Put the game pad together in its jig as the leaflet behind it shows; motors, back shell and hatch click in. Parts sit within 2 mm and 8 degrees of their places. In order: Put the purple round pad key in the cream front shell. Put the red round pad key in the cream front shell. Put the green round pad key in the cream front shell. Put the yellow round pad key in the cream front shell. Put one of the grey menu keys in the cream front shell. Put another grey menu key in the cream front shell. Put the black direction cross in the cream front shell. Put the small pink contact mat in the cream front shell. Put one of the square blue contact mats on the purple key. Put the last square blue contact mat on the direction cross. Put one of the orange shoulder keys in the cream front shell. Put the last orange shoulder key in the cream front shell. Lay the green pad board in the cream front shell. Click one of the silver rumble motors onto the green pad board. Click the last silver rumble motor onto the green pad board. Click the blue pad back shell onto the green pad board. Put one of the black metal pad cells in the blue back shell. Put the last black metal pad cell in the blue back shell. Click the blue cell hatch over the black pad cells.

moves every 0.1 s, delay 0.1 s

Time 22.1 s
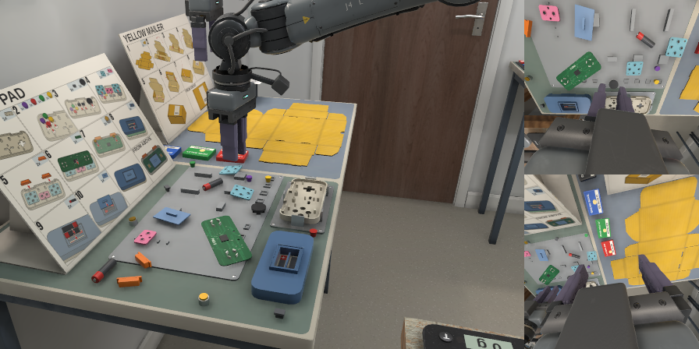C527 R471556521500600500523500597094e560511539 L489591447500600499544500590023e568505421

R512500540 L505526540500509500500
R512500540 L504523538500509500500
R512500540 L505519538501508500500
R512500540 L505515535501507500500e487504515
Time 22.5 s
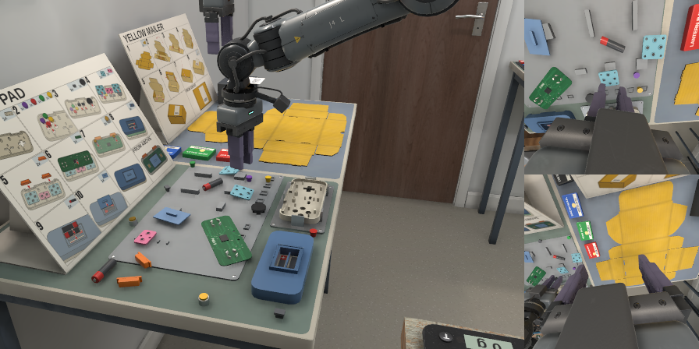C527 R476555539500600500523500597094e566511539 L491602464500600500556500583023e559508424

R513500540 L503512527500506500500e489503513
R512500539 L502509517500504500500e492502509
R512500539 L501506509500502500500e496500505
R511500537 L501504503500501500500
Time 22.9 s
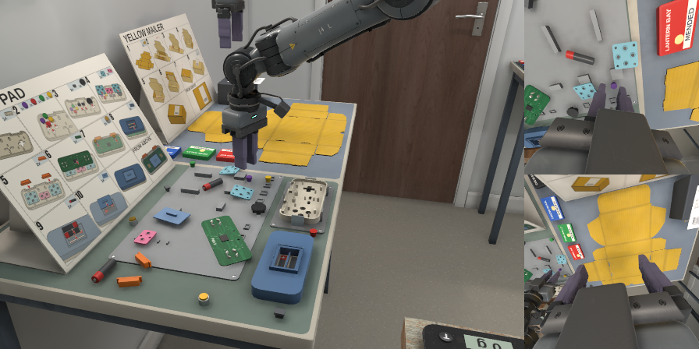C527 R481555555500600500523500597094e569511538 L492607474500600500562500579023e556509428

R509501531
R507500523
R504500513e496500497
R501500506e496500497
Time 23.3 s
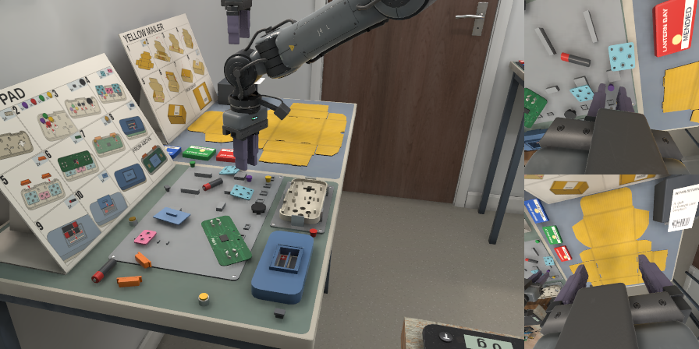C527 R486556569500600500523500597094e568511537 L492608475500600500562500578023e555509429

R500500501
hold
hold
R500500500
hold
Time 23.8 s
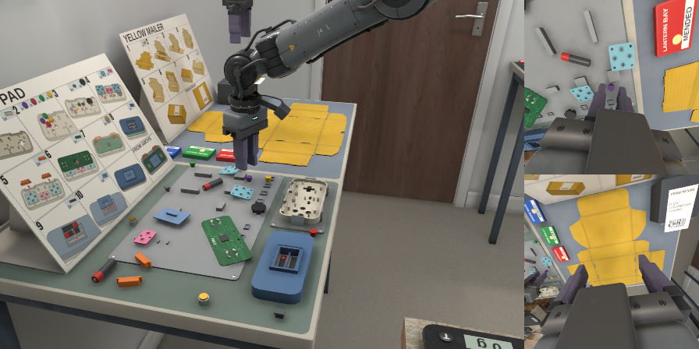C527 R486556570500600500523500597094e567511536 L492608475500600500562500578023e555509429

hold
L500504500
L500508500
L500510501
L500510501
